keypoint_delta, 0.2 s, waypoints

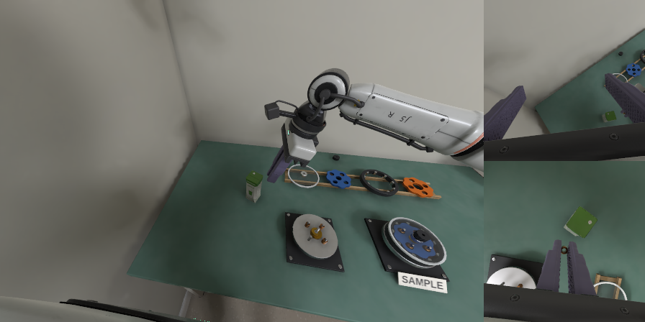R 89 359 307, -26 96 3, 11 -1 99, 11. L -99 -86 457, 40 76 52, 79 0 -61, 128. Base. Camera 516, 0 70 72, 100 0 0

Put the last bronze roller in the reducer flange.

R533513462505500492495500483 L500500500500500500500500500 B500500500
